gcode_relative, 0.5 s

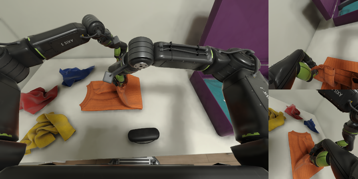R 400 69 213, 2 -1 -100, 67 74 0, 0, tips 15 45 123, 23 56 125, 4 54 126, -13 50 122, -28 52 109. L 577 69 212, -1 -1 -100, -74 67 0, 0, tips 16 -31 124, 21 -47 124, 5 -46 125, -12 -47 122, -28 -49 109. Base. Head 0 52. Camera 99 1 560, 61 0 -79, 0 -100 0

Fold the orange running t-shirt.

T1 G91 G1 X0.3 Y26.8 Z-7.0 A0.0 B0.0 C0.7 S0.0
T2 G91 G1 X-1.3 Y27.3 Z-7.0 A0.0 B0.1 C7.4 S0.0
